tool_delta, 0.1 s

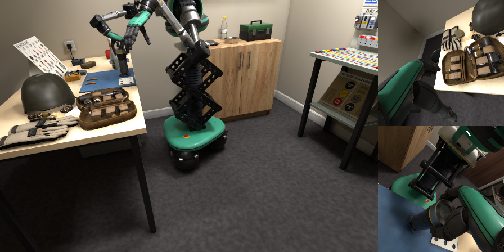R -461 296 1482, 0 100 -1, 98 0 22, 53, tips 15 13 124, 24 80 125, 6 81 125, -10 43 56, -22 42 51. L -239 176 1047, 0 100 -1, 69 1 73, 96, tips 15 12 123, 21 -106 124, 4 -106 125, -12 -107 122, -28 -104 102. Base. Camera 1207, -3 51 86, 100 5 0

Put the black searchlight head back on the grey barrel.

R501499499500501543485t501518497i499492499m500492498r500500500l500500500 L500500500 B500500500
